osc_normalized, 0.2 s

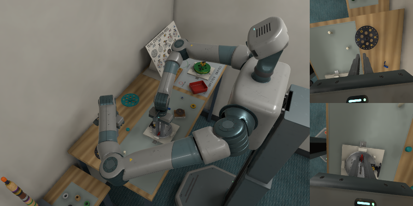R 450 52 30, 0 7 -100, 100 -2 0, 18. L 632 237 107, 0 0 -100, 100 0 0, 13. Base. Camera 85 754 1139, 33 -59 -73, -87 -49 -1

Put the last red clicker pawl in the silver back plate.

[0.000, 0.002, 0.027, 0.000, 0.000, 0.000, 0.60, 0.000, 0.000, 0.000, 0.000, 0.000, 0.000, 0.80, 0.000, 0.000, 0.000]
